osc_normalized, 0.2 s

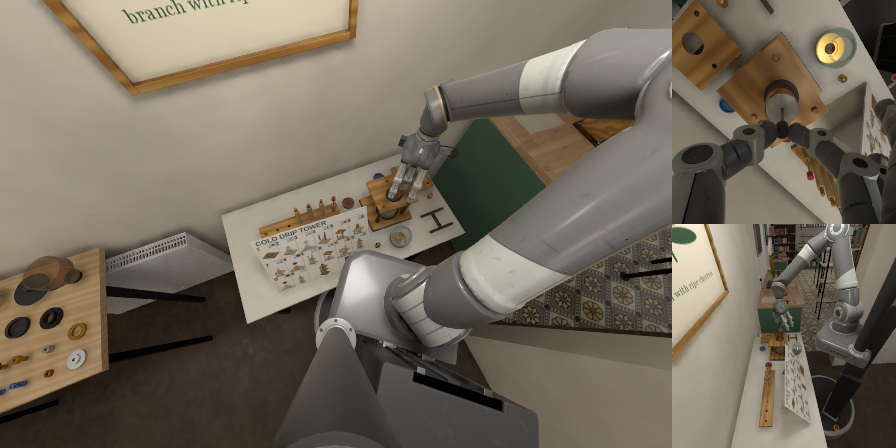R 488 64 337, 0 0 -100, -100 6 0, 8, tips 0 -18 175, 30 95 176, 0 13 178, -30 102 173. Base. Head 17 69. Camera -6 173 995, 35 10 -93, 29 -96 0

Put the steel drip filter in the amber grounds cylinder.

[0.019, 0.050, -0.047, -0.005, 0.004, -0.002, 1.00, 0.000, 0.000, 0.000, 0.000, 0.000, 0.000, 0.000, 0.000, 0.000, 0.000, -0.007, 0.004, 0.000, 0.000, 0.000, 0.000, 0.000]
